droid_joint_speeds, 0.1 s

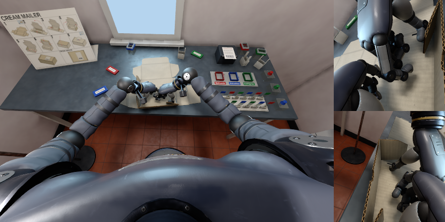R joints 26 21 -38 93 66 -75 -34, 451 -31 787, -19 11 -97, 28 96 6, 28, tips 16 18 107, 16 76 108, 6 44 74, -10 40 66, -21 39 60. L joints 29 25 -48 96 45 -61 -12, 502 39 772, 2 -1 -100, -55 83 -2, 74, tips 15 15 122, 15 -104 124, 6 -43 74, -10 -40 66, -21 -39 60. Torso joints 696. Base. Camera 107 -7 1386, 43 -5 -90, -12 -99 0

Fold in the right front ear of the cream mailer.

[-0.02, -0.01, -0.01, -0.01, 0.04, -0.02, -0.05, 0.71, 0.000, 0.000, 0.000, 0.000, 0.000, 0.000, 0.000, 0.000, 0.000, 0.000, 0.000, 0.000, 0.000, 0.000, 0.000, 0.00, 0.00, 0.00, 0.00, 0.00, 0.00, 0.00, 0.38, 0.000, 0.000, 0.000, 0.000, 0.000, 0.000, 0.000, 0.000, 0.000, 0.000, 0.000, 0.000, 0.000, 0.000, 0.000, 0.000, 0.000, 0.000, 0.00]
